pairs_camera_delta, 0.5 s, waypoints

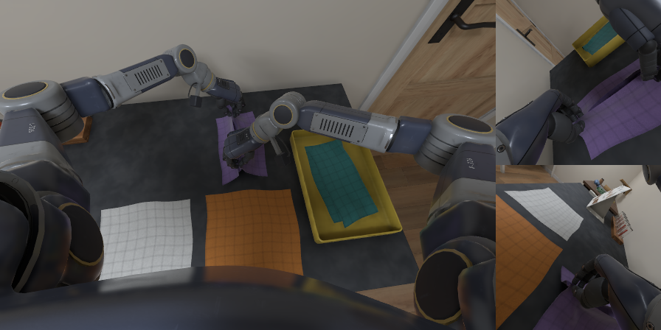R -25 -5 660, -1 43 90, -99 12 -7, 0, tips 16 43 122, 21 57 125, 4 56 124, -13 54 121, -28 55 109. L -56 -172 743, 0 43 90, -99 13 -6, 1, tips 16 -43 122, 21 -58 125, 4 -60 125, -13 -55 122, -28 -57 110. Base. Head 6 64. Camera 652, 0 -43 -90

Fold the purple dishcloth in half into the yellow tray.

R: position x=-1 y=-21 z=-46 thumb thumb_x=+1 thumb_y=+11 thumb_z=-5 index index_x=-1 index_y=-8 index_z=-3 middle middle_x=+0 middle_y=-3 middle_z=-1 ring ring_x=+0 ring_y=+1 ring_z=+0 little little_x=+0 little_y=+0 little_z=+0 | L: position x=+0 y=-22 z=-45 rotation rx=-0.1 ry=+0.0 rz=+0.0 grip=-1 thumb thumb_x=+2 thumb_y=-12 thumb_z=-5 index index_x=+0 index_y=+8 index_z=-3 middle middle_x=+0 middle_y=+5 middle_z=-2 ring ring_x=+0 ring_y=+0 ring_z=+0 little little_x=+0 little_y=+0 little_z=+0 | base forward=+0 left=+0 turn_left=+0.0 | head pan=+0.0 tilt=-0.1
